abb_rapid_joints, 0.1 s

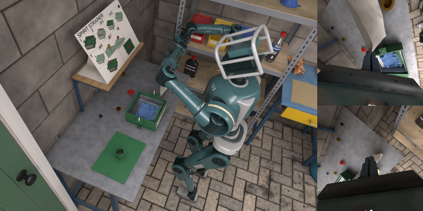R joints 110 69 -103 106 -93 74 70, 502 -340 250, 38 5 -93, -49 -84 -24, 2. L joints 109 -6 -100 81 89 -82 143, 468 -110 248, 37 4 -93, -78 56 -29, 2. Torso joints 404. Base. Camera 40 942 1228, 25 -60 -76, -88 -47 9
T_ROB_R: MoveAbsJ [110.2,69.2,-103.0,106.4,-92.7,74.4,70.3], vmax, fine, tool0;
T_ROB_R: g_MoveTo 1.6;
T_ROB_L: MoveAbsJ [109.3,-6.2,-100.0,80.8,89.0,-82.2,143.5], vmax, fine, tool0;
T_ROB_L: g_MoveTo 2.2;
Set_torso [404.3];
Set_base [0.0,0.0,0.0];

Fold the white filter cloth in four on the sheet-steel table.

T_ROB_R: MoveAbsJ [109.7,68.6,-103.1,105.6,-93.0,73.8,70.3], vmax, fine, tool0;
T_ROB_R: g_MoveTo 0.3;
T_ROB_L: MoveAbsJ [108.8,-6.2,-100.3,80.3,88.6,-81.8,143.0], vmax, fine, tool0;
T_ROB_L: g_MoveTo 5.2;
